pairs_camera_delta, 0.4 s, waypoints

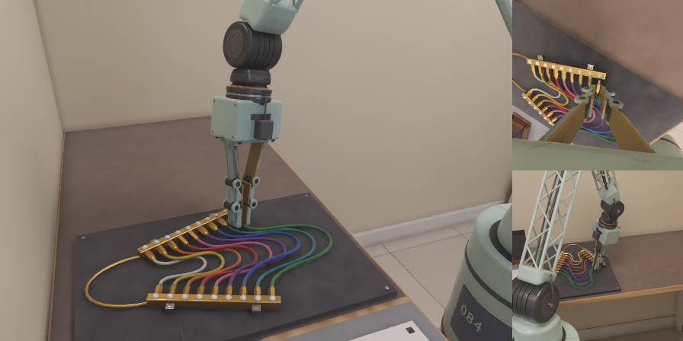R -35 92 876, -8 97 24, 73 -10 67, 11. Base. Camera 547, 2 -87 -48

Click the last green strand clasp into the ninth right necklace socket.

position x=-8 y=-4 z=+9 rotation rx=+0.0 ry=-0.2 rz=+0.4 grip=-11 | base forward=+0 left=+0 turn_left=+0.0
